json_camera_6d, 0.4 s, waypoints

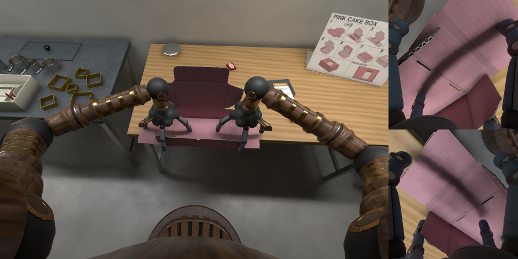R 217 1 893, 0 51 86, -100 -4 2, 187, tips 0 -105 180, 103 0 181, 0 102 181, -102 0 181. L -133 -6 925, 0 51 86, -100 -6 3, 195, tips 0 110 178, 109 0 179, 0 -111 178, -111 0 179. Base. Camera 810, 0 -51 -86
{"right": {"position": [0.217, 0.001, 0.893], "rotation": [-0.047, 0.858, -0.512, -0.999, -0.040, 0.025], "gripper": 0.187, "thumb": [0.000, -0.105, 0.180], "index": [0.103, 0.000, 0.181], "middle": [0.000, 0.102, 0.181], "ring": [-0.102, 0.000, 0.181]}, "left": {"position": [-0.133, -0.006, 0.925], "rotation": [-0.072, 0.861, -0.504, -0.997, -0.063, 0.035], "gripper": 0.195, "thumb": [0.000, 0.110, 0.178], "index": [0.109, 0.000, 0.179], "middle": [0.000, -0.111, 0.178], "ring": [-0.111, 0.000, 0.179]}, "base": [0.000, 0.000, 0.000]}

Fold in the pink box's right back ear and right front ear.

{"right": {"position": [0.204, 0.000, 0.895], "rotation": [-0.050, 0.859, -0.509, -0.998, -0.061, -0.005], "gripper": 0.167, "thumb": [0.000, -0.093, 0.179], "index": [0.092, 0.000, 0.179], "middle": [0.000, 0.092, 0.179], "ring": [-0.091, 0.000, 0.179]}, "left": {"position": [-0.134, 0.000, 0.938], "rotation": [-0.063, 0.860, -0.507, -0.997, -0.077, -0.006], "gripper": 0.187, "thumb": [0.000, 0.097, 0.183], "index": [0.108, 0.000, 0.179], "middle": [-0.010, -0.091, 0.184], "ring": [-0.109, -0.002, 0.180]}, "base": [0.000, 0.000, -0.001]}
